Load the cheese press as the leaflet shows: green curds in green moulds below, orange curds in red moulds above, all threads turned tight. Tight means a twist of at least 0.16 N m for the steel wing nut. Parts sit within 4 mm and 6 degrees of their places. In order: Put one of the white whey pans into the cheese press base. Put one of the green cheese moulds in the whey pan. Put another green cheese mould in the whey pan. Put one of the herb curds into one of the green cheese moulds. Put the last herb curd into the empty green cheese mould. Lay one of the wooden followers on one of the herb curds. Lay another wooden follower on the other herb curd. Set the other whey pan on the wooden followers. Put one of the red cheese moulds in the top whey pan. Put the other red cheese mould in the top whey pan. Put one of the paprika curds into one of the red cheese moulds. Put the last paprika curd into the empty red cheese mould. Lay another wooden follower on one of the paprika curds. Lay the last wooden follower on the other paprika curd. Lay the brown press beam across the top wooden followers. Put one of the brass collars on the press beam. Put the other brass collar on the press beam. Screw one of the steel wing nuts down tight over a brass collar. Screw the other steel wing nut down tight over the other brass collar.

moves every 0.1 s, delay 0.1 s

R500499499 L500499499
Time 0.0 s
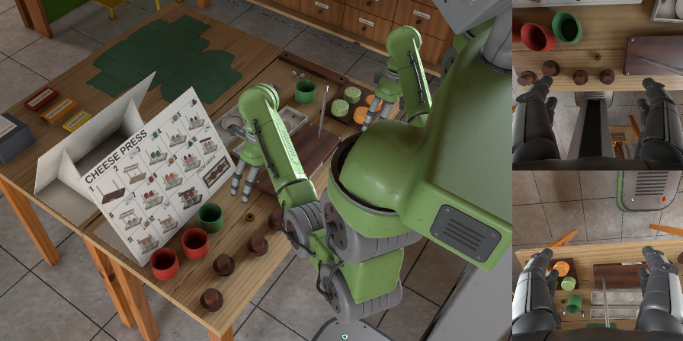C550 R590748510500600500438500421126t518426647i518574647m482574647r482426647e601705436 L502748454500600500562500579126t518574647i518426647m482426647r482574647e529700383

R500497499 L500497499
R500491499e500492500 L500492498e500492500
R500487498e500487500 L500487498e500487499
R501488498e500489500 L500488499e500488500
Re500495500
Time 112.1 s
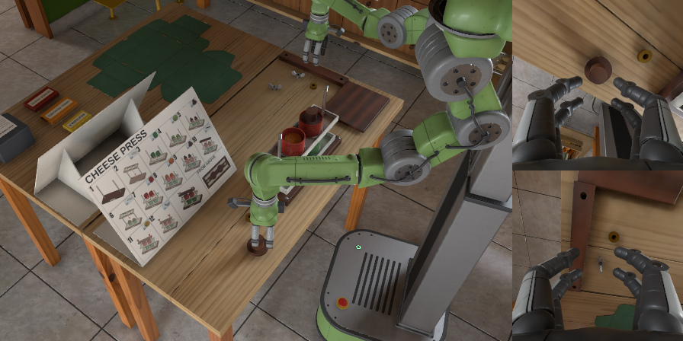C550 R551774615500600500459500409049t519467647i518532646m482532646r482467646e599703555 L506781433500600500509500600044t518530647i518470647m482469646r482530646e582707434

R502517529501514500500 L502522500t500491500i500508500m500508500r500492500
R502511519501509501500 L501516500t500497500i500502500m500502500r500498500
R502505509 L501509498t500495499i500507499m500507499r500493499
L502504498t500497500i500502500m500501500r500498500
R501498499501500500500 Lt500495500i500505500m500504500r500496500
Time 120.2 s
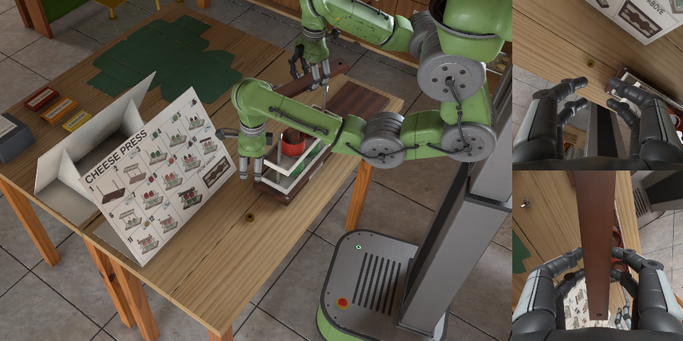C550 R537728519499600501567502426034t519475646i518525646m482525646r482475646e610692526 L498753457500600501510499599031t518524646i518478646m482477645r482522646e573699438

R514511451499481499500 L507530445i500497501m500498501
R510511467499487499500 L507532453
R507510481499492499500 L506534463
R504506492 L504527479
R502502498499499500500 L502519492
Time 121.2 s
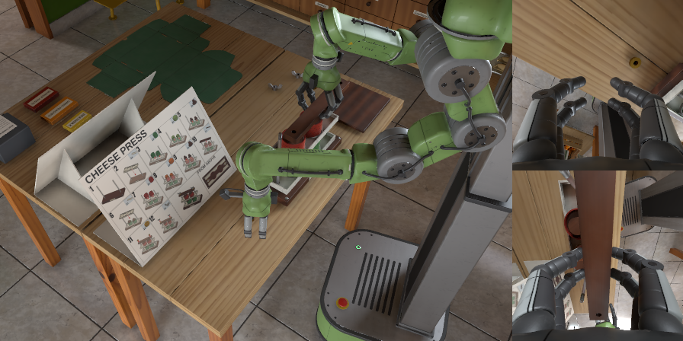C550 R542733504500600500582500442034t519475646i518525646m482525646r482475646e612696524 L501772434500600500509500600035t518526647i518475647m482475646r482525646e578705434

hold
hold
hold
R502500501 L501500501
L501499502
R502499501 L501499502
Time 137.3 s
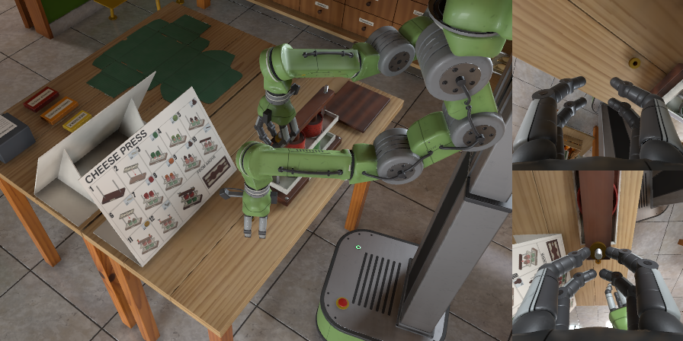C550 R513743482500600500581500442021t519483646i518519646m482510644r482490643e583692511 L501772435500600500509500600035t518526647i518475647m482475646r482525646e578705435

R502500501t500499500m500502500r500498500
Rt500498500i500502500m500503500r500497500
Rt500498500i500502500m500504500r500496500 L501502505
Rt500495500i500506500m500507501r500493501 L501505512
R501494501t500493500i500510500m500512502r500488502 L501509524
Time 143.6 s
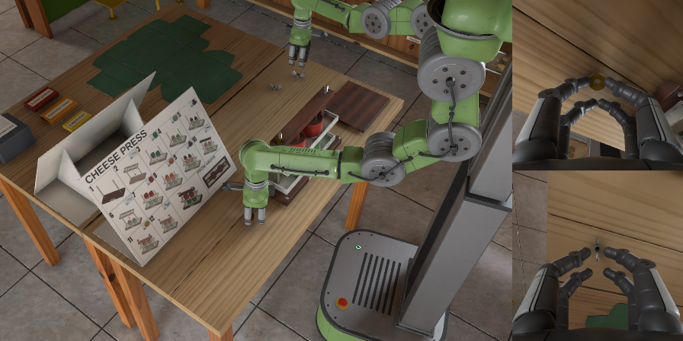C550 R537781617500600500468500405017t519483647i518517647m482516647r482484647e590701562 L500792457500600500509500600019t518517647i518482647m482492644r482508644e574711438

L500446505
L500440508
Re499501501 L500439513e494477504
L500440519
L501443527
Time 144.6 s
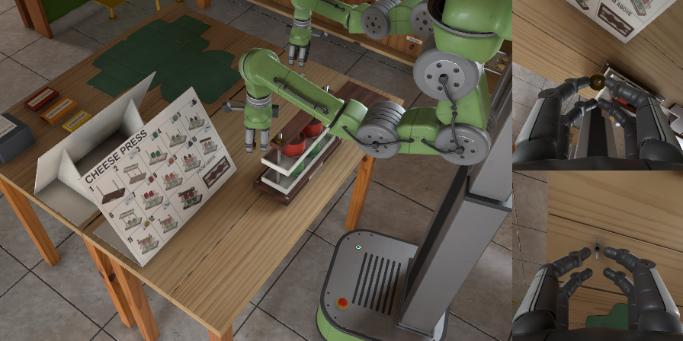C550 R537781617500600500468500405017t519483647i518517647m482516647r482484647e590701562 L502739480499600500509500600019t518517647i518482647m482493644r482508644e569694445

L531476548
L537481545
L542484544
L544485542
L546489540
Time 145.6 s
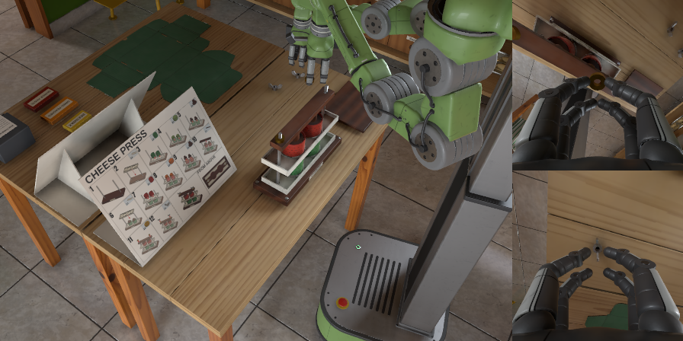C550 R538781617500600500468500405017t519483647i518517647m482516647r482484647e590701562 L546726529499600500510500599019t518517647i518482647m482493644r482508644e577688462

L524518511e506507503
L511514504501499500500
L503509500
hold
L501501499
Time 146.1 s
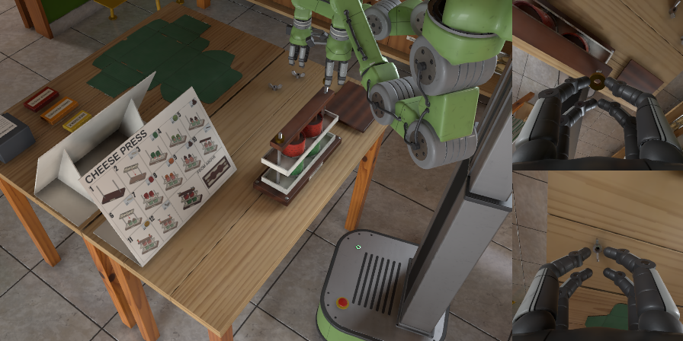C550 R538781617500600500468500405017t519483647i518517647m482516647r482484647e590702562 L555733534500600500509500600019t518517647i518482647m482493644r482508644e579691463

hold
hold
hold
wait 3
L500499498
hold
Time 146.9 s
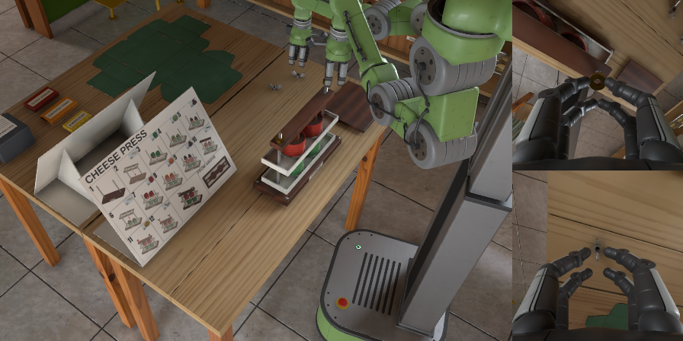C550 R538781617500600500468500405017t519483647i518517647m482516647r482484647e590702562 L555733534500600500509500600019t518517647i518482647m482493644r482508644e579691463

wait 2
L501500499
L501503499
L501505499
L500505499500500500500
L500505499
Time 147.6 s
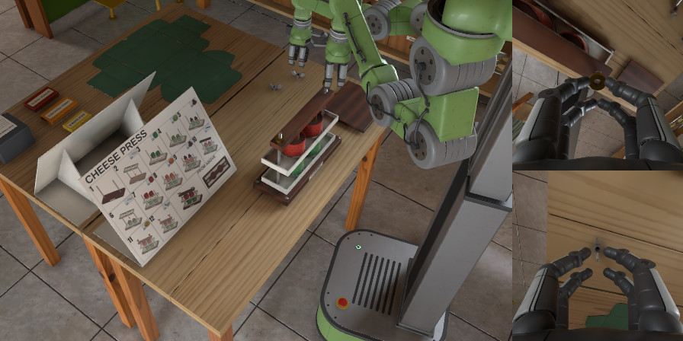C550 R538781617500600500468500405017t519483647i518517647m482516647r482484647e590702562 L555735534500600500509500600019t518517647i518482647m482493644r482508644e579692463

L501505499
L501505499500500500500
L501504498
hold
L500500499
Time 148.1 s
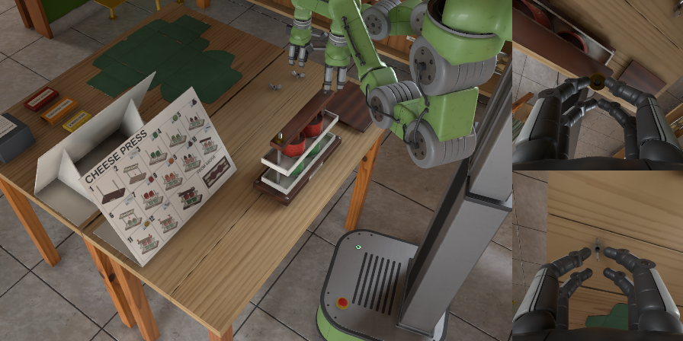C550 R538781617500600500468500405017t519483647i518517647m482516647r482484647e590702562 L555738534500600500509500600019t518517647i518482647m482493644r482508644e579694463

hold
hold
R501506499 L501504499t500490497i500516494m500503499r500497499
R501515499 L501508499t500483493i500526489m500512494r500488494
R501522499500499500500 L501510499t500476488i500536481m500522487r500478487
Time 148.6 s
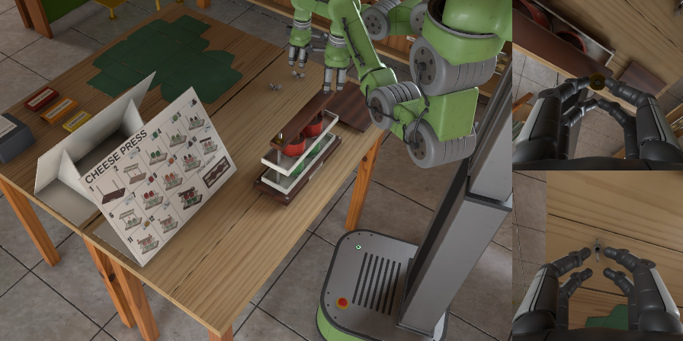C550 R538783617500600500468500405017t519483647i518517647m482516647r482484647e590702562 L555739534500600500509500600019t518517647i518482647m482493643r482507643e579694463

R500525499t500503500i500497500m500497500r500503500 L500509499t500481492i500528487m500516491r500484491
R501523499t500505500i500495500m500495500r500505500 L501506498t500494498i500509497m500504498r500496498
R501516499t500505500i500495500m500495500r500506500 L501502498t500501500i500499500m500498501r500502501
R501508498t500505500i500494500m500494500r500506500 Lt500502500i500498500m500497501r500503501
Rt500505500i500494500m500494500r500506500 Lt500502500i500497500m500497501r500503501
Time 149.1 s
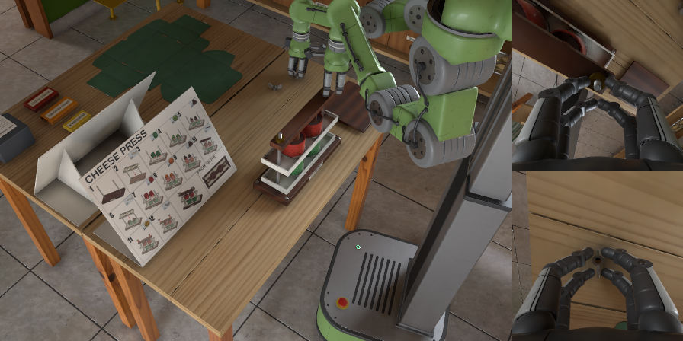C550 R538794617500600499469499405008t519488647i518512647m482512647r482488647e587703565 L555742534500600500509500600021t518518647i518481647m482493643r482507643e579696462

Rt500505500i500494500m500494500r500506500 Lt500502500i500497500m500497500r500503500
R500499499t500505500i500494500m500494500r500506500 L500499499t500505500i500494500m500491501r500509501
Rt500505497i500492496m500492496r500508496 L500493499t500510499i500491500m500485502r500515502
R500499499t500513493i500481489m500480489r500520489 L500485498t500508500i500493500m500485503r500515503
R501494498t500520488i500470481m500470481r500530481 L496477494t500504500i500497500m500489502r500511502
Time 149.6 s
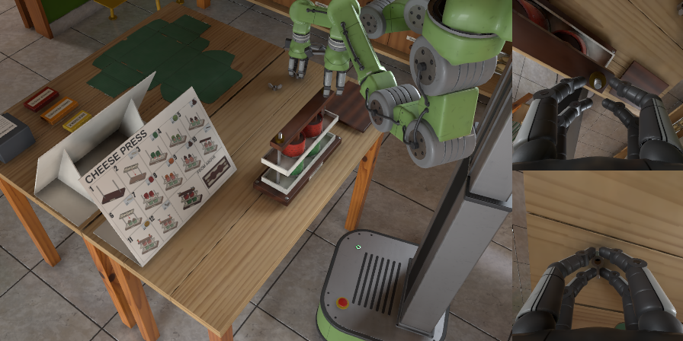C550 R538794617500600500469500405000t519492647i518508647m482508648r482492648e587703565 L555741534500600500509500600036t518526647i518474647m482482645r482518645e579696463

R501487497500499500500t500522487i500469480m500469479r500532479 L489473486500498500500m500493501r500506501
R499480488500497500500t500521488i500470481m500469480r500531480 L478474473500496500500r500504501
R497475476501494500500 L468479461499495500500t500501499i500499499m500497500r500503500
R495469463501491500500m500470481e506504486 L460487454499494500500e494494480
R493465455500488500500 L456494452500493500500t500501500m500498500r500502500
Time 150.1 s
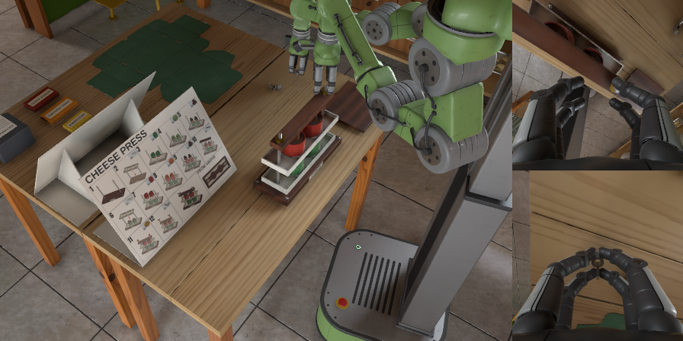C550 R536784608500600500477500403000t519493646i518507646m482507646r482493646e592705556 L542728519500600500502500600041t518528646i518472646m482473646r482527646e578689455

R492464450500487500500 L455502452500493500500i500499500
R492466448499486500500 L455507453499494500500t500501500i500499500m500498500r500502500
R491466448499486500500 L456510454499494501500
R492467447499486499500 L457513453499493501500t500502500i500498500m500498500r500502500e491510491
R492468446499486499500 L459513450499493501500
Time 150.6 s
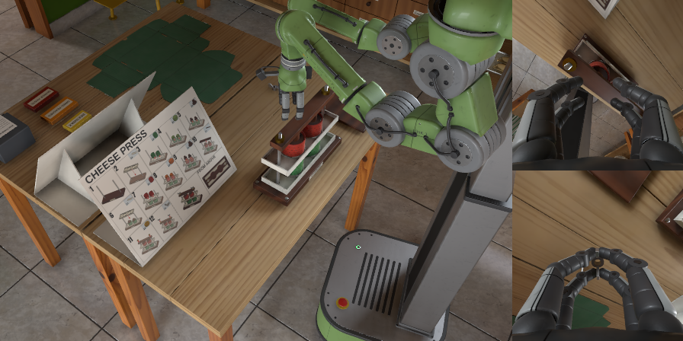C550 R532765582499600501502501400000t519493646i518507646m482507646r482493646e599704541 L518732495501600501490499599043t518530646i518471646m482470646r482530647e574691447

R491468446498486499500 L461510448499493501500t500502500i500498500m500498500r500502500
R491470445498486499500 L466506445499492501500
R491471444499485500500 L471503441499492501500i500498500m500498500r500502500
R491472443499485500500 L477501438499492501500
R491473442499484499500 L482501437500492501500t500501500m500498500r500502500
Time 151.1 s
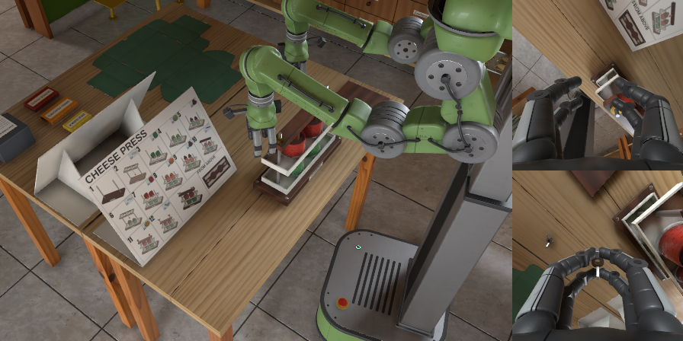C550 R527751556499600501525501403000t519493646i518507646m482507646r482493646e601700534 L502735468501600500478500597047t518532646i518468646m482468646r482532647e571692442

R492473443499484499500 L487503437500493501500
R491473444499484499500 L490507436499493500500
R491472444499484500500 L493512436499493500500
R491471444499484500500 L495516438499493501500
R491472444499484499500 L498521445499493501500
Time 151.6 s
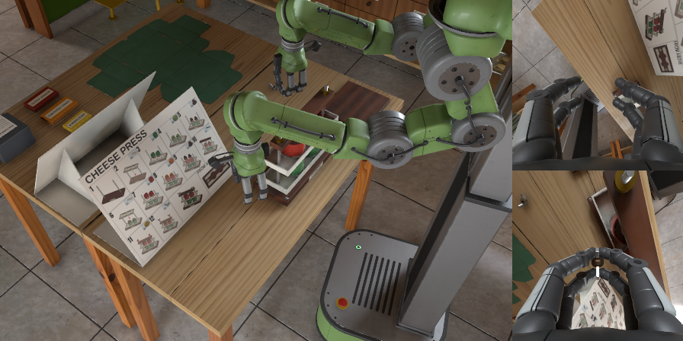C550 R523737526499600501552502414000t519493646i518507646m482507646r482493646e599693527 L495739435500600501465499594049t518532646i518468646m482467646r482533646e571693435

R491474443499484499500 L499525455498494500500
R491479442499483500500 L500522472
R491485442499483500500 L501516488
R493497449499485500500 L501509497
R495508458499488500500 L501504499
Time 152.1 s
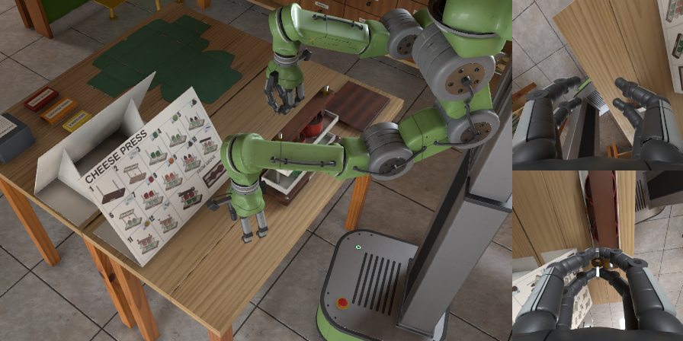C550 R517726493500600501577501436000t519493646i518507646m482507646r482493646e588684516 L495749418501600500459500591049t518532646i518468646m482467646r482533646e570698431

R497513474499492500500
R499512487499496501500 L502499501
R501508496
hold
R501501501499500500500
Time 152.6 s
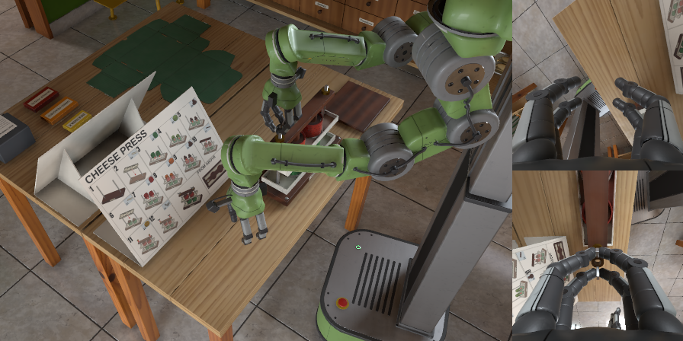C550 R516732485500600501581501442000t519493646i518507646m482507646r482493646e586686513 L495750418500600500459500591049t518532646i518468646m482467646r482533646e570698431

Re498504500
hold
hold
hold
R502499501
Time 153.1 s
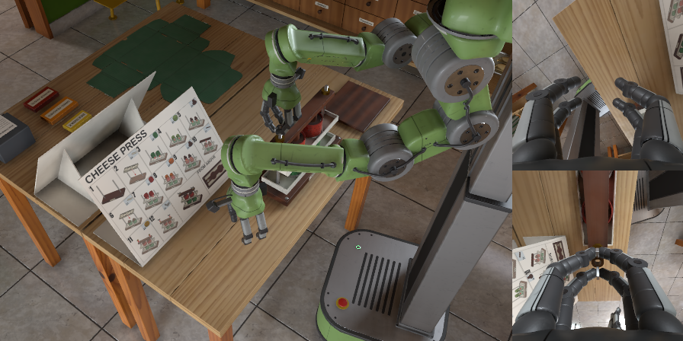C550 R516732485500600500581500442000t519493646i518507646m482507646r482493646e586687513 L495750418500600500459500591049t518532646i518468646m482467646r482533646e570698431

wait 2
R502500501 L502499501
R502500502 L502499502
R502499502
L501499502
hold
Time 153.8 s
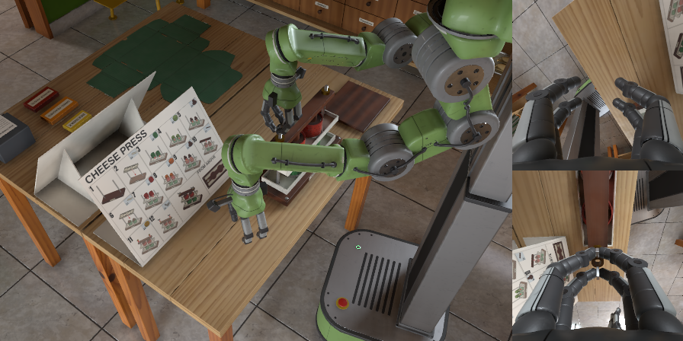C550 R516732485500600500581500442000t519493646i518507646m482507646r482493646e586687513 L495750419500600500459500591049t518532646i518468646m482467646r482533646e570698431

hold
R502500500
R501502500
R501504501
R501505501499500501500
R502506500
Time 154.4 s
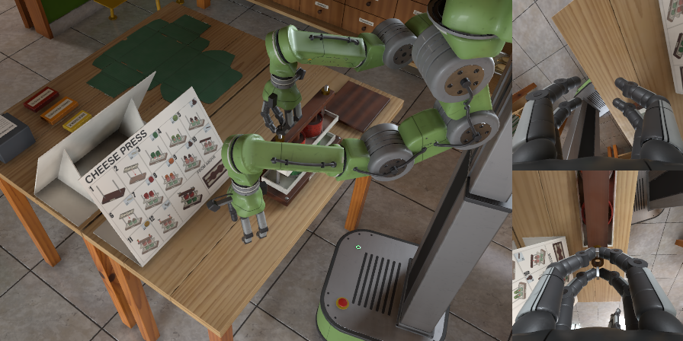C550 R516733485500600500581500442000t519493646i518507646m482507646r482493646e586688513 L495750419500600500459500591049t518532646i518468646m482467646r482533646e570698431

R502505501
R501505501
R501505501
R502505500
R502505500
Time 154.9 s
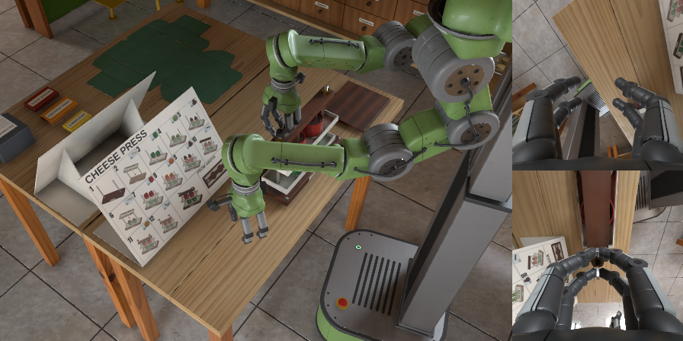C550 R516736485499600499581500442000t519493646i518507646m482507646r482493646e587690513 L495750419500600500459500591049t518532646i518468646m482467646r482533646e570698431

R501503501
hold
hold
R502500501500509500500
R502500501501521499500t500515492i500477487m500476487r500524486
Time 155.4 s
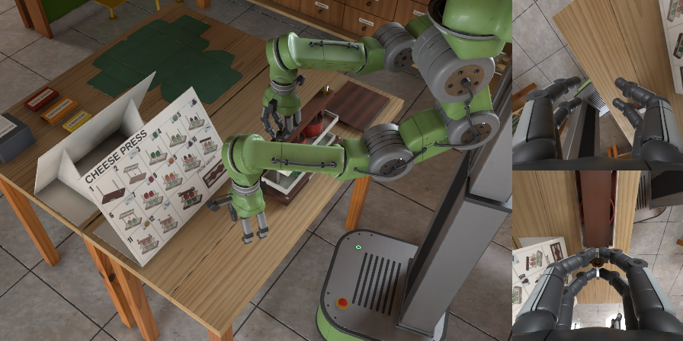C550 R516737485499600499581500442000t519493646i518507646m482507646r482493646e587690513 L495750419500600500459500591049t518532646i518468646m482467646r482533646e570698431

R502500501501535499500t500505497i500492496m500491496r500509496
R502500501500547500500t500499500i500501500m500501500r500499500
R502499501500553501500t500499500m500501500r500499500
R503499501500553501500t500501500
R502499501500546500500t500500499i500501500r500499500
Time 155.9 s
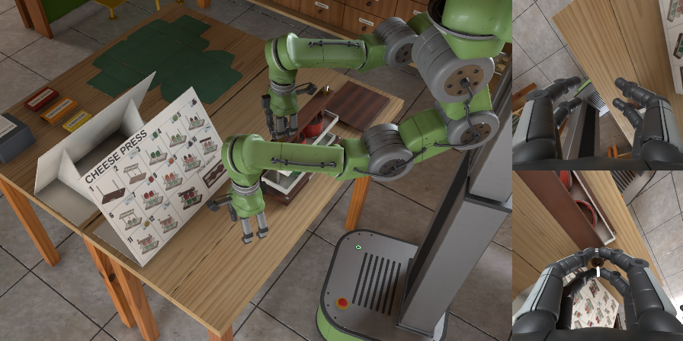C550 R516737485500600500517500401002t518490646i518509646m482510647r482491647e588685513 L495750419500600500459500591049t518532646i518468646m482467646r482533646e570698431

R501498500499536500500t500499499i500502500m500501499r500498500
R494497500500520500500t500492499i500509500m500508499r500491500
R487497502t500496500i500504500m500504499r500496500
R481498510500499501500t500491500i500507500m500508500r500492500
R480500520499497501500t500496501m500503500r500496500
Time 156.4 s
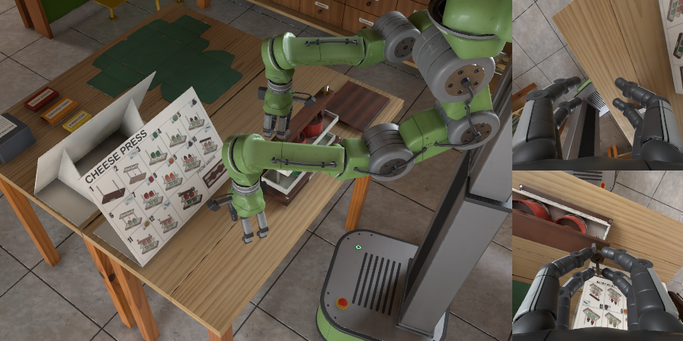C550 R512737486501600501474501403014t518485646i518514646m482515646r482486647e583682513 L495750419500600500459500591049t518532646i518468646m482467646r482533646e570698431

R491500529499496500500t500492500i500509500m500508500r500491500e495505510
R507499533500496500500t500498500i500505500m500503500r500496500e509509513 Le500497500
R527499526501496501500t500494500i500507499m500508500r500492500
R543499514500496501500t500498501i500501499m500504501r500496500
R548500497500495500500t500493500i500505498m500508500r500492500e537515505 Le499499500
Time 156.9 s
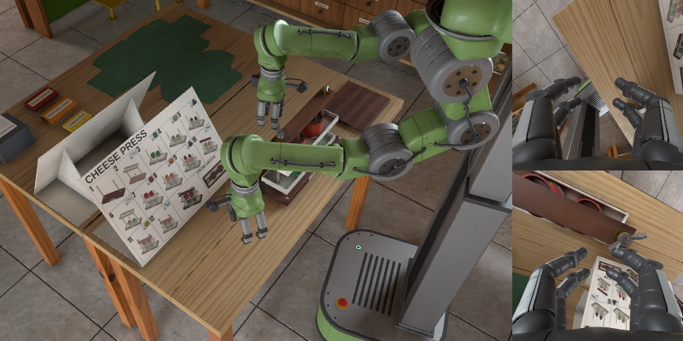C550 R514737499499600500481500402036t518477646i518529647m482523646r482477647e592686519 L495750419501600500459500591049t518532646i518468646m482467646r482533646e570698431

R541500482500495499500t500497500i500502499m500503500r500496500
R520501473501496499500t500495500i500503500m500505500r500495500
R497501469500496499500i500500501
R474502475500495499500m500506501
R458501486500495499500m500507501
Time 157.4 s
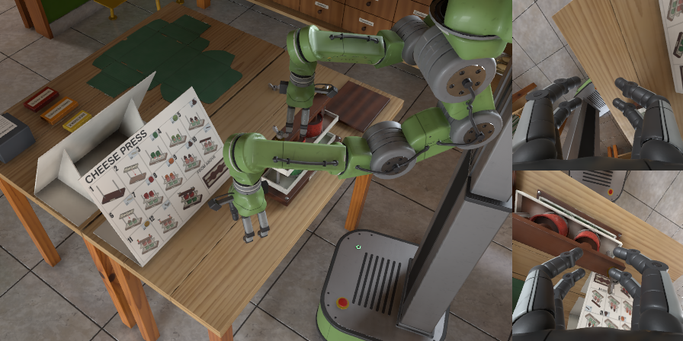C550 R525737489499600500489500401044t518471647i518531646m482526646r482471647e593688516 L495749419500600500459500591049t518532646i518468646m482467646r482533646e570697431

R454499503500496500500m500506501
R459498517500496501500m500504500
R479499528499496501500m500500499
R500498533499496501500m500498500
R524499528500496501500i500497499
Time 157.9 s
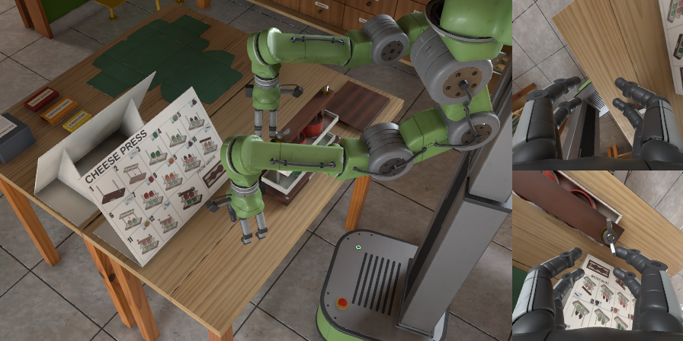C550 R506737494501600500497500400047t518470647i518534647m482532646r482470647e581686516 L494750419500600500459500591049t518532646i518468646m482467646r482533646e570697431

R540500518501496501500i500494499m500498500
R547500502500496501500i500493499
R543500487500496500500i500496499
R524500475501496499500i500499500
R503501469500495498500i500501500
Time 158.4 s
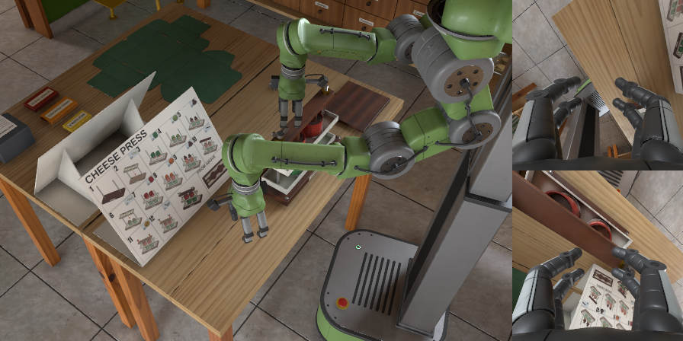C550 R524737498499600500503500400042t518470647i518529646m482528646r482470647e597689520 L495749419500600500459500591049t518532646i518468646m482467646r482533646e570697431

R479502471500495499500m500503501
R462501479500496500500m500505501
R454500493500496500500i500501500
R457499509499496500500 L501499500
R474499523499496501500
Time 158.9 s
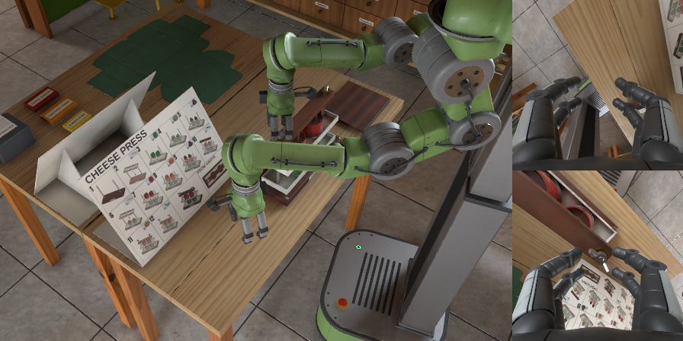C550 R510738487501600501512500401043t518470647i518529646m482531647r482470647e580685513 L495750419500600500459500591049t518532646i518468646m482467646r482533646e570697431

R495498531500496502500i500499500m500499500
R519498531500496502500
R537499525500496501500i500495500
R545500511500496500500i500493499
R544501495500496499500
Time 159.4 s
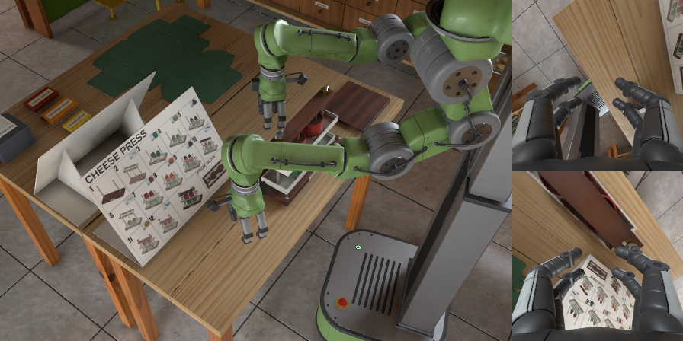C550 R512737500499600500518500402046t518470647i518532647m482530647r482470647e587688518 L495750419500600500459500591049t518532646i518468646m482467646r482533646e571697432

R528501480501496499500i500499500
R509502470501495499500i500501500
R485501467500495499500
R466501472500496499500m500504500
R456499485500496500500
